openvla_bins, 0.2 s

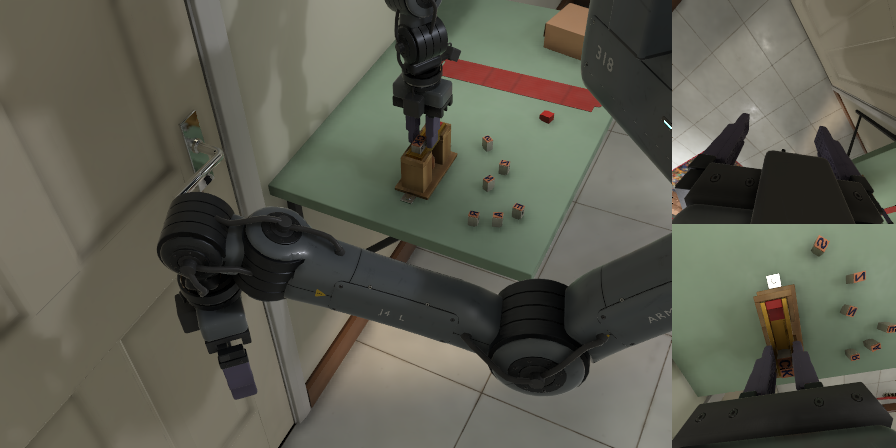R 161 -162 1399, 9 69 72, 86 30 -41, 26. L -121 156 917, 9 69 72, -26 -68 69, 94. Base. Camera 1806, -9 -69 -72

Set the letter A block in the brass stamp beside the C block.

128 123 122 128 128 128 87 128 128 128 128 128 128 255 128 128 128
